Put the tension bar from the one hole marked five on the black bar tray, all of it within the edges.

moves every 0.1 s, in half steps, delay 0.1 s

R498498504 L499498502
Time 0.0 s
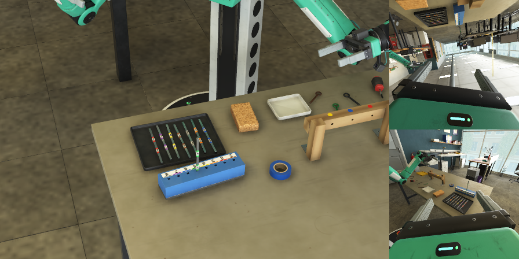C541 R429736672578518440444476420110e397796766 L596750616408518465528467410110e638799708

L491500495
L475504482502500496492
L458510469505498496500
L442516456506496494492
L431520447507496490500
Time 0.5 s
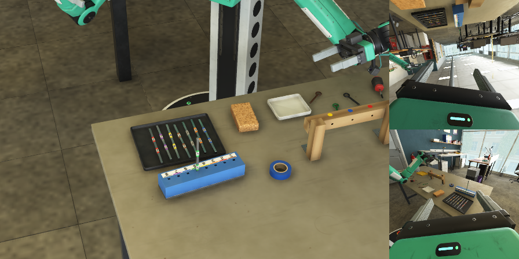C541 R429736672578518440444476420110e397796766 L590752611409521464528469409095e639798705

L424520444510496490493
L418522441510496490500
L417524443510496490492
L416524444511494488500
L416524444512494486492
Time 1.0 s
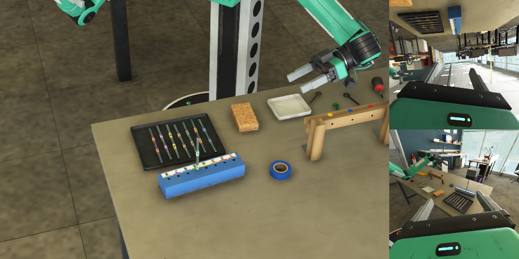C541 R429736672578518440444476420110e397796766 L568759595412533464528474407079e640790692

L414524445515494485500
L412526449515494485492
L414526452515492485500
L413528454516492483492
L413530459517492482500
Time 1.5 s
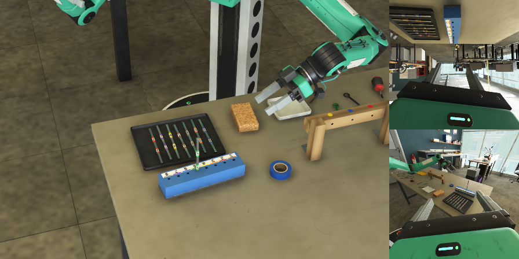C541 R429736672578518440444476420110e397796766 L545766580420549465530483406056e639775673

L410532461517492482492
L410536466517492480500
L409538470517492480493
L416542478517492480500
R501498503 L429544485517492482500
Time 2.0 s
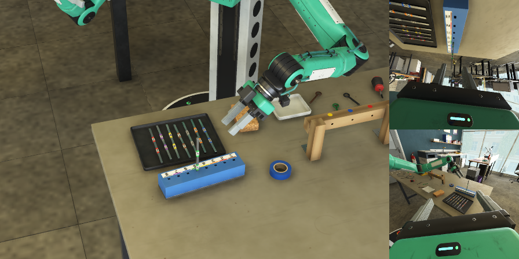C541 R429736672578518440444476420110e397796766 L522777570432567470535493406040e619772654

L445542489515494485500
L461534493511496488500
R500498504 L476524494506496492500
L488514498505498496500
L493506501
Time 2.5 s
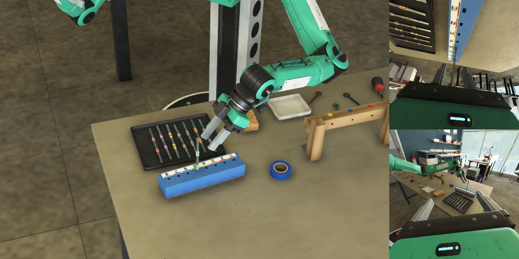C541 R429736672578518440444476420110e397796766 L511787567442577475538500408040e603774646

L499500502501500498500
hold
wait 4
L500496504
hold
hold
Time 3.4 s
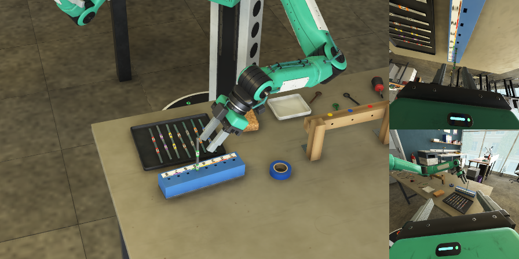C541 R429736672578518440444476420110e397796766 L511787567442578476538500408040e601774646

L501498503500498500497
L496504500
L490512497500498500494
L484520496
L482522495500498500491
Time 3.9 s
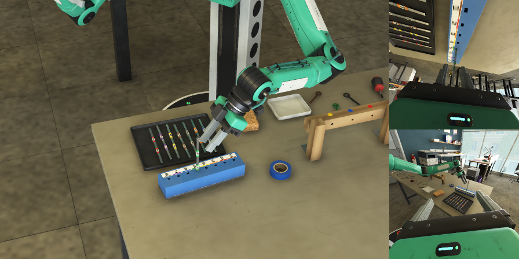C541 R429736672578518440444476420110e397796766 L510789566443578476539500408031e601774646

L482520495
L487516495497498501493
L491510500
L495504502500500500500
L497500501
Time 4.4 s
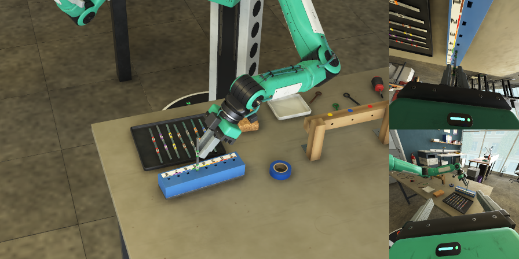C541 R429736672578518440444476420110e397796766 L506794565443578475540500408015e597777646

hold
hold
L501496503500500500485
hold
hold
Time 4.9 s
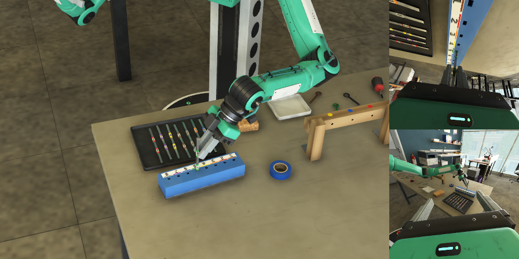C541 R429736672578518440444476420110e397796766 L506795565443578475540500408014e597777646

hold
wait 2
L501486503
L501472503
L501456503
L501448503
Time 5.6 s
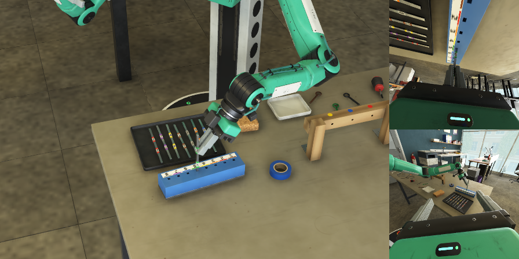C541 R429736672578518440444476420110e397796766 L506791565443578475540500408005e597776645

L499440502
L497438505498502499500
L483446520489506494500
L470460536479512489500
L456480549468520479500
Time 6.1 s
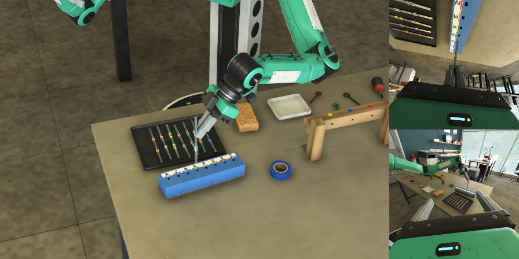C541 R429736672578518440444476420110e397796766 L504777567444578473537494407005e595771642

L450498555460528470500
L444512559453536461500e480492491
L443518560452538454500e473488488
L445524561455540449500
L446530560459542444500
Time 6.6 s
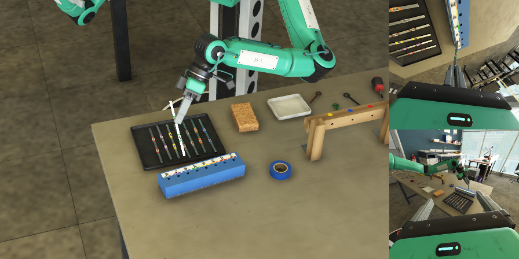C541 R429736672578518440444476420110e397796766 L490779581461580455500451413005e592769640

L447534558463542442500
L448538556467540439500
L449546554468538436500e422484486
L452550552472538433500
L457556547475536428500
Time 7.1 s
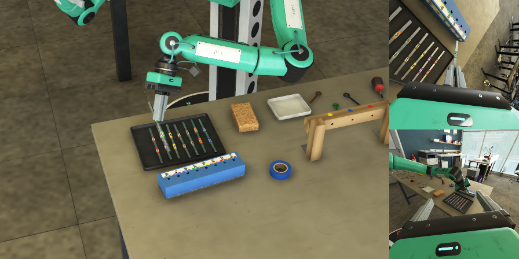C541 R429736672578518440444476420110e397796766 L474792597490577438435447446005e571765636

L462562541479534425500
L469562533484528428500e403490508
L477560526488522433500e410492511
L487550516490514450500e430498513
L493542510495510466500
